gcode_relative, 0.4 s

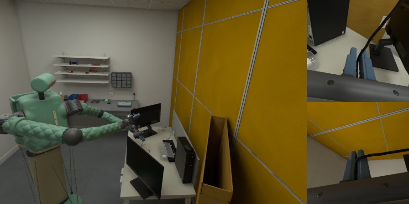R 502 679 566, 17 93 31, -1 32 -95, 3. L 503 758 250, 96 -16 -21, -16 -99 0, 8. Camera 1577 -396 1236, -60 73 -33, 76 65 4

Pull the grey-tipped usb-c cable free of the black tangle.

T1 G91 G1 X-1.1 Y-2.1 Z4.9 A0.7 B-21.5 C-7.8 S0.0
T2 G91 G1 X-5.9 Y40.2 Z-18.5 A-0.1 B0.1 C1.5 S8.8
